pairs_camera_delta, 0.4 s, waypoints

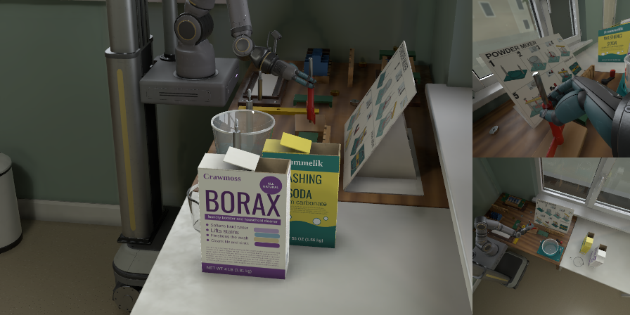R 215 -218 2063, 85 35 39, 24 40 -88, 10, tips 13 26 104, 18 47 104, 4 50 105. Base. Camera 821, -1 -91 -42

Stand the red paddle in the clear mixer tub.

position x=+0 y=-27 z=-19 rotation rx=+0.0 ry=+0.2 rz=+0.1 grip=-10 thumb thumb_x=+2 thumb_y=+22 thumb_z=-9 index index_x=-1 index_y=-13 index_z=-6 middle middle_x=+0 middle_y=-10 middle_z=-4 | base forward=+0 left=+0 turn_left=+0.0
